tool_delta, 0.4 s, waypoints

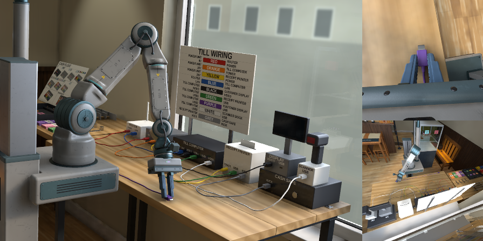R -4 573 1604, 17 88 -44, -84 -10 -53, 16. Base. Camera 1410, 1 19 98, 100 -7 0

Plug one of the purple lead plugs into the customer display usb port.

R547452457518503468484 B500500500
